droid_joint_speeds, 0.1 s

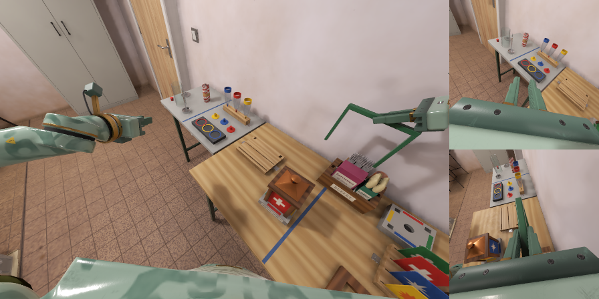R joints 99 78 -94 84 -68 62 -69, 543 -429 347, 55 55 -63, 70 -71 0, 15. L joints 84 81 -89 138 42 -64 -89, 486 302 330, 87 -9 -49, -10 -100 0, 19. Torso joints 395. Base. Head 6 49. Camera 125 8 629, 66 7 -75, 10 -100 0

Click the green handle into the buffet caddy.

[-0.12, 0.30, 0.06, -0.26, 0.15, 0.38, -0.67, 1.00, 0.00, 0.00, 0.00, 0.00, 0.00, 0.00, 0.00, 0.83, 0.000, 0.000, 0.000, 0.00, 0.00, 0.00]
